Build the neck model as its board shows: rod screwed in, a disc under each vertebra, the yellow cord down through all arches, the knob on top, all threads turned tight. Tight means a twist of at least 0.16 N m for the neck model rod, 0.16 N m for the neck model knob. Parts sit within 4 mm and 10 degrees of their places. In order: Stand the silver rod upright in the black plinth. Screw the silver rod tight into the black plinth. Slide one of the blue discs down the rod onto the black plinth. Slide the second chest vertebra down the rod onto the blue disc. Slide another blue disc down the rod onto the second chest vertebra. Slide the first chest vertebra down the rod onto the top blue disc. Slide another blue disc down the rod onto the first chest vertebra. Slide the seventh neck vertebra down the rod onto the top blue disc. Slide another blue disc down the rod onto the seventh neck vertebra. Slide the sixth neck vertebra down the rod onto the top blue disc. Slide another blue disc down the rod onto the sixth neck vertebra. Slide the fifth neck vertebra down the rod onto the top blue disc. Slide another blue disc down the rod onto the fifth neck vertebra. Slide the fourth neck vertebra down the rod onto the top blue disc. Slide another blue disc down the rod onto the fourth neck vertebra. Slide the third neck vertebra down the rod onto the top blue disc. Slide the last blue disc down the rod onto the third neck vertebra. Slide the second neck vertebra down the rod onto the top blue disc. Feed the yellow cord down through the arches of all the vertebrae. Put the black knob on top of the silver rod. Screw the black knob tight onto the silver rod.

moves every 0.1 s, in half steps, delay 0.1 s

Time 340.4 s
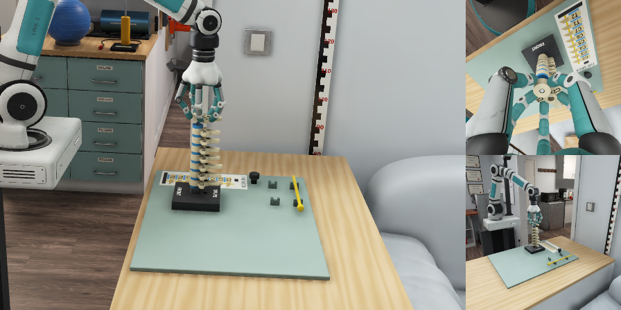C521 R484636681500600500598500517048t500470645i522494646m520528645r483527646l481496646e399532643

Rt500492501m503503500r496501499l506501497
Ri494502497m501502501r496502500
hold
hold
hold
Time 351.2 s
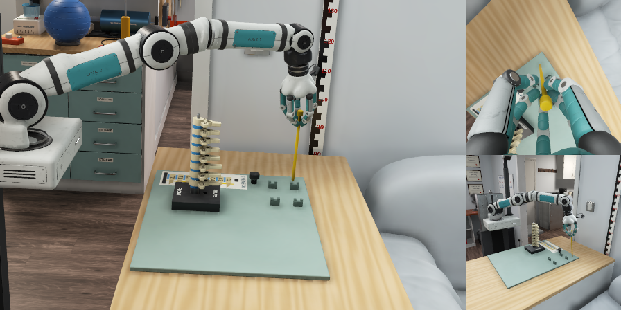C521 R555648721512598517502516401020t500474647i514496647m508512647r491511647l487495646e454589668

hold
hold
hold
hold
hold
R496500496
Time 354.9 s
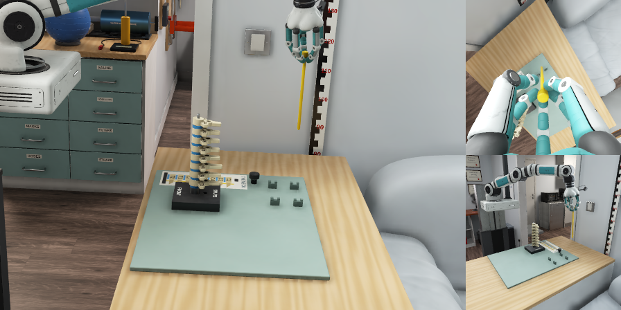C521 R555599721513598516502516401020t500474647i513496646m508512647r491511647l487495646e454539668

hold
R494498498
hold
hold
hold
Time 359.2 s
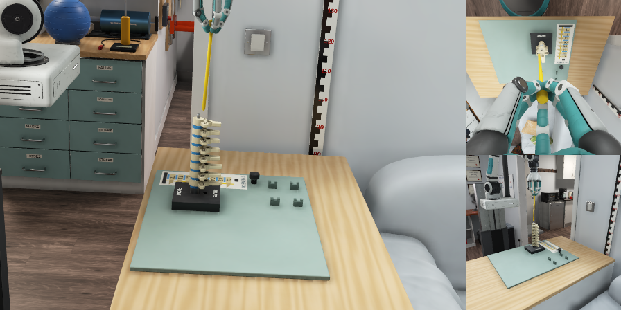C521 R489578683505600504581493559004t500487646i509496647m505507646r494506649l489496646e397482642

R498536500
R498544500
R498554498
R498566496
R498572496
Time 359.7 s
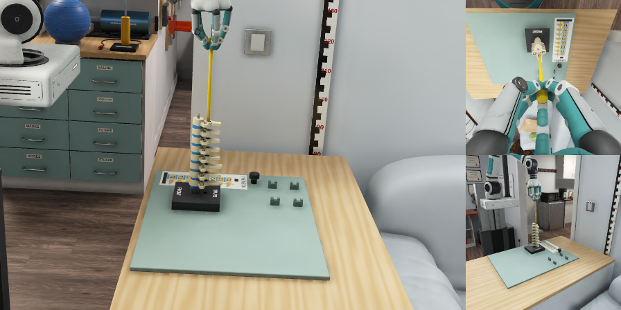C521 R490591683508599507580490559004t500486646i509496647m505507646r494506649l489495646e401483644

R498574498
R496570498
R496554496i490507493r512489491l507503496
R496536496
R498516496
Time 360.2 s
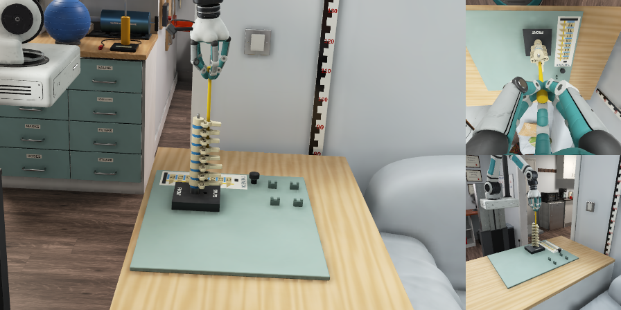C521 R490608683508599507580490558004t500486646i509496647m505507646r494506649l489495646e408486647

R498502498t500504499i491506495m495493496r511490492l505502497
Rt500503499i493506495m495494496r509491493l504501498
hold
R498500498i492506495m495494496
R498516498
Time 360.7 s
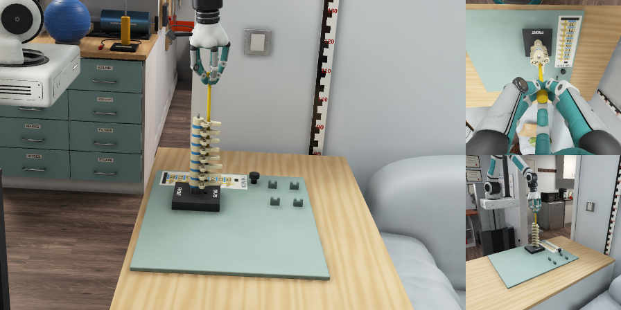C521 R489610683508599507580490558005t500486647i509496647m506507647r494506649l489495647e410486647

R498536498
R498558498
R498570498
R498570498
R496562498
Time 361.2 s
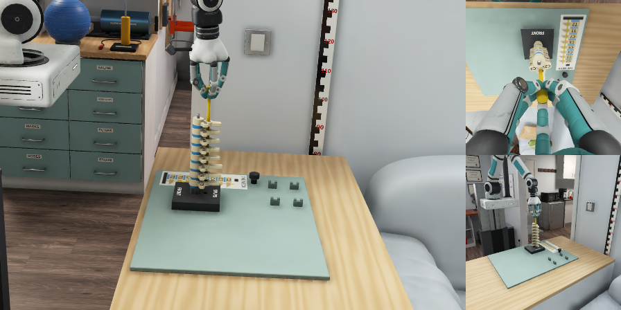C521 R490624683508599507580490558005t500486647i510496647m506507647r494506649l489495647e419491651

R496546496i491506494m495493495r510491492l505502497
R496530496
hold
R498502498
hold
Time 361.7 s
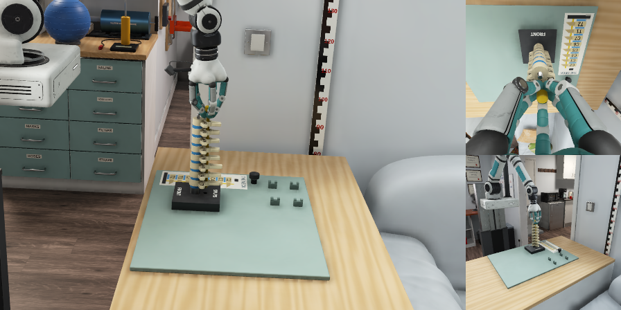C521 R490634683508599507580490559005t500486647i509496647m505507647r494506649l489495646e423494653

hold
Ri493505496m496495497r508493495l504502498
Rt500501500i498502499m499498499r503498499l501501500
Rt500499500i501500500m501500500r500500499l499500500
Rr500500499
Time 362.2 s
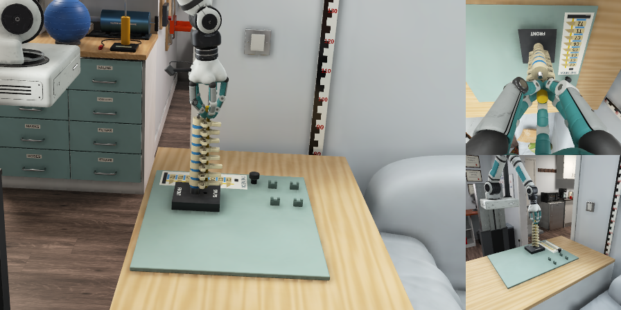C521 R490634683508599507580490558007t500486647i510495648m506508647r493507650l488495647e423494653

Rt500499499i501500499m500500499r500501498l499499499
Rt500499500m500501500r500501499
Rt500497500i502499500m501502500r498503499l497499500
Rt500494500i507498500m505507500r496507499l494499500
Rt500491500i510498500m507509500r494511499l491498501
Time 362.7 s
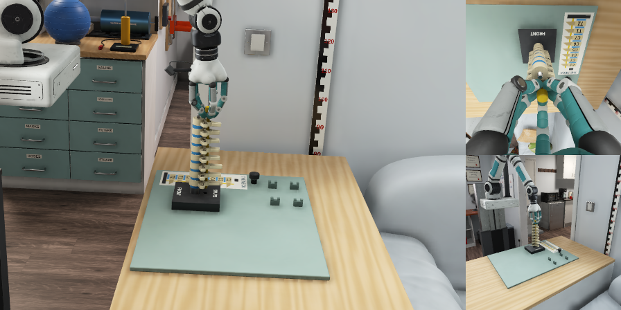C521 R490634683508599507580490558013t500482647i513494647m508510647r491509648l485494646e423494653

Rl492498500
Rt500497500m504505500
Rr499503500l498500500
Rt500501500
R496490498498500502500
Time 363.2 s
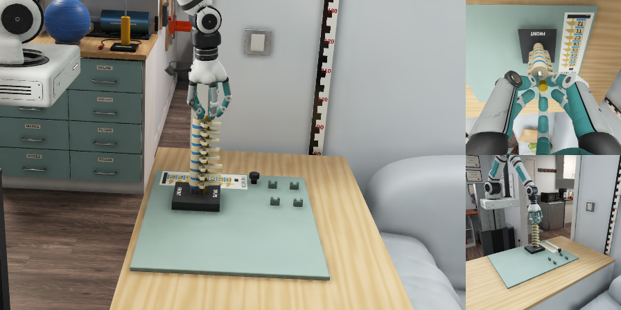C521 R490634683508599507580490558030t500476647i521493647m514518647r486519647l477492646e423494653

R496482496496500504500
R498474496494500508500
R498470496492500510500l501500500
R498472496494500508500
R496480496496500506500
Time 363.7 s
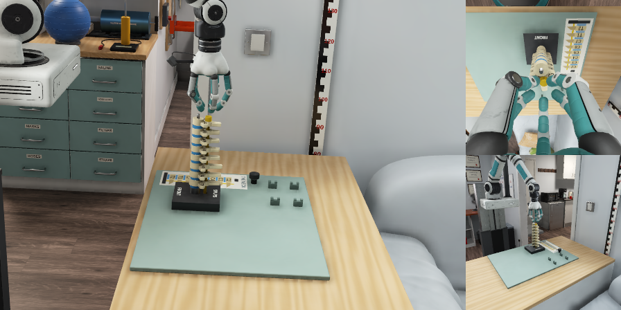C521 R489628682502600502581497559030t500477647i522493647m514518647r487519647l478493647e422493653

R498488496498500504500
hold
hold
hold
R504488502500492500500t500499500i502500500m501501500r499501500l499500500
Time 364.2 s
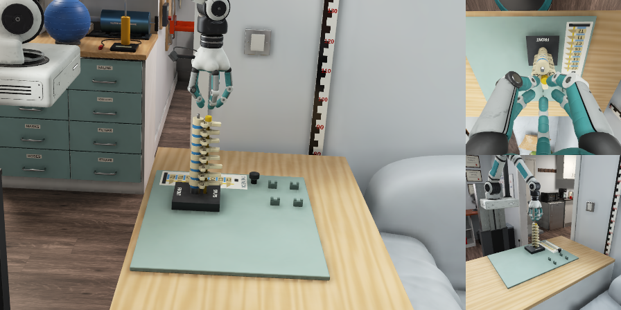C521 R489626682500600500581500559030t500477647i522493647m514518647r487519647l478493647e422493653

R518482508500482500500t500495500i505499500m503504500r497504500l495499500
R546504523500462500500t500492500i508498500m505507500r495506500l492498500
R570534535500440500500t500490500i510497500m506509500r494508500l490497500
R581558545500428500500t500489500i511496500m507510500r493509500l489496500
R579568551500428498500
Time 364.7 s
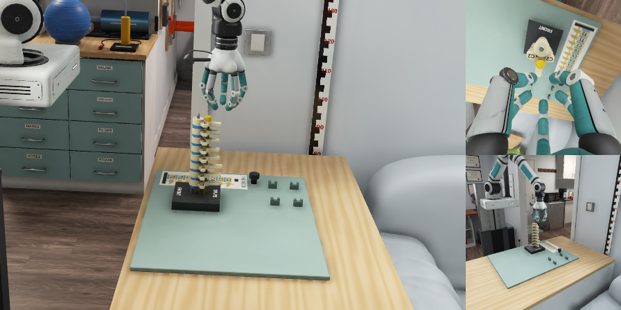C521 R501630688499600500556501583047t500468647i530490647m519525647r482525647l471490646e428499656

R567578557502430498500m503504500
R555582561502434498500
R545586565502440498500l499500500
R539590567502444498500
R533592568502448498500
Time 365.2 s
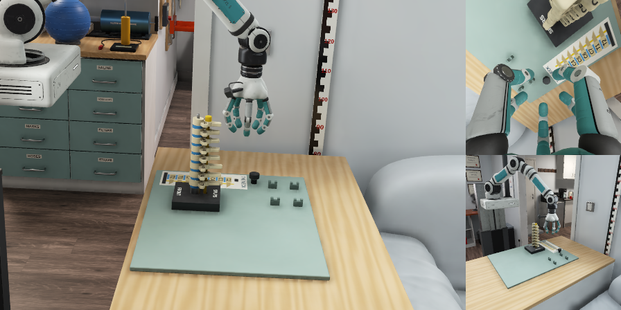C521 R519655707499600500493500600060t500462647i536488647m522530647r478531647l464488646e448528670

R529594566502450498500
R523594556502458498500
R517592540502470498500
R508572522502484496500
R502546506500494496500
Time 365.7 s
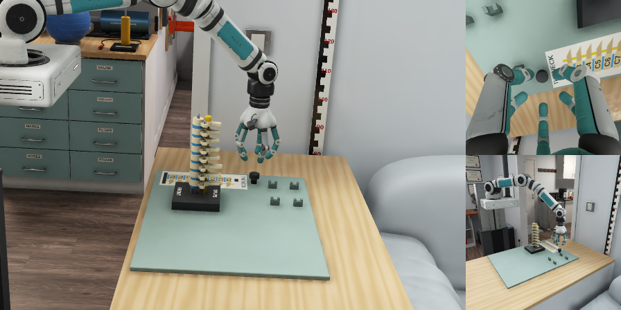C521 R525679720499600500461500592060t500462647i536488647m522530647r478531647l464488646e454556678

R500518500
hold
R498498498502500500500
hold
hold
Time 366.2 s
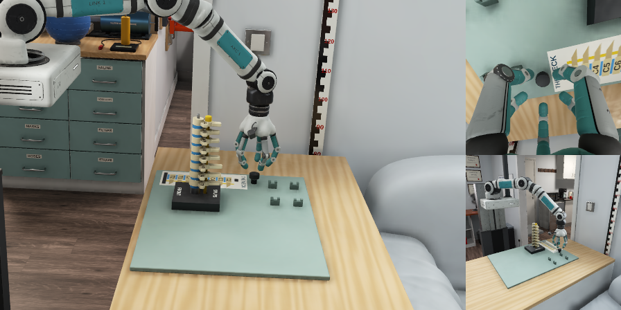C521 R525682720500600500460500592060t500462647i536488647m522530647r478531647l464488646e454558678

R498510498t500503500i498501500m499498500r502498500l501500500
R500524496t500506500i494502500m497496500r503495500l505501500
R498534494r503495500
R498534496t500506500i494502500m497496500r503495500l504502500
R498526498t500506500i494502500m497496500r504495500l504502500
